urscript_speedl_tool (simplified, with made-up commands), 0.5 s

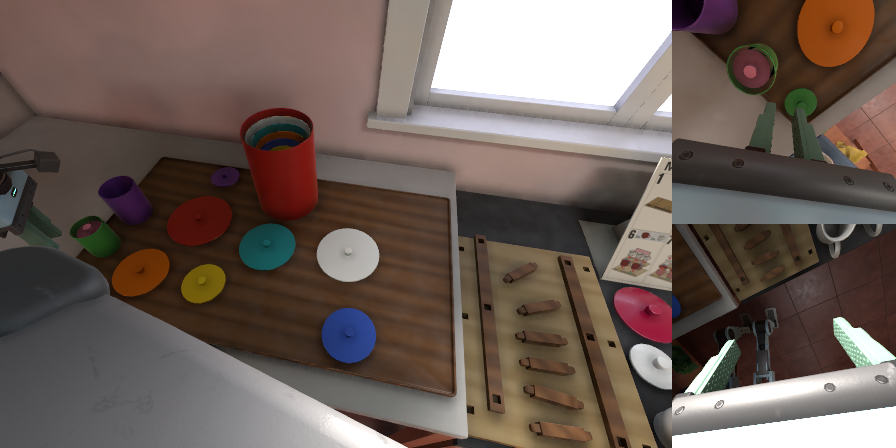R 355 226 -19, 0 100 0, 92 0 -40, 110. L -497 433 307, 1 100 1, 36 1 -93, 21. Base. Head 24 52. Camera 543, 0 79 62, 100 0 0

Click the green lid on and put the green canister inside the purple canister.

right: speedl(in_tool([0.000, 0.000, 0.000, 0.00, 0.00, 0.00]), a=5)
right: rq_move(0)
left: speedl(in_tool([-0.038, 0.060, 0.079, 0.00, 0.00, 0.00]), a=5)
left: rq_move(207)
set_base([0.000, 0.000, 0.000])
set_head([0.00, 0.00])
